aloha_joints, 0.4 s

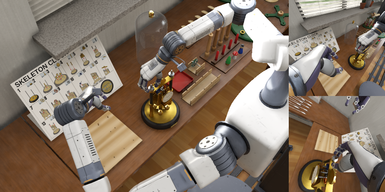R joints 95 24 -97 103 87 -48 11, 491 69 261, 0 0 -100, 33 94 0, 28, tips 15 25 124, 24 69 125, 6 69 125, -10 40 65, -22 40 58. L joints 48 68 -27 100 110 -77 12, 504 295 364, -24 -52 -82, -91 42 0, 21, tips 16 -22 124, 15 -72 126, 6 -43 74, -10 -40 66, -22 -39 59. Torso joints 718. Base. Camera -87 645 1322, 43 -40 -81, -70 -71 -2
[0.846, 1.188, -0.467, 1.740, 1.913, -1.337, 0.206, 0.22, 0.016, -0.022, 0.124, 0.015, -0.072, 0.126, 0.006, -0.043, 0.074, -0.010, -0.040, 0.066, -0.022, -0.039, 0.059, 1.665, 0.411, -1.687, 1.790, 1.526, -0.839, 0.188, 0.30, 0.015, 0.025, 0.124, 0.024, 0.069, 0.125, 0.006, 0.069, 0.125, -0.010, 0.040, 0.065, -0.022, 0.040, 0.058, 0.718, 0.000, 0.000, 0.000]

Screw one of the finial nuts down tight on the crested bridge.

[0.843, 1.189, -0.466, 1.740, 1.914, -1.336, 0.204, 0.22, 0.016, -0.022, 0.124, 0.015, -0.072, 0.126, 0.006, -0.044, 0.074, -0.010, -0.040, 0.066, -0.021, -0.039, 0.059, 1.472, 0.301, -1.446, 1.475, 1.939, -1.208, -0.857, 0.19, 0.015, 0.030, 0.124, 0.024, 0.063, 0.125, 0.006, 0.064, 0.125, -0.010, 0.040, 0.065, -0.021, 0.039, 0.059, 0.718, 0.000, 0.000, 0.000]
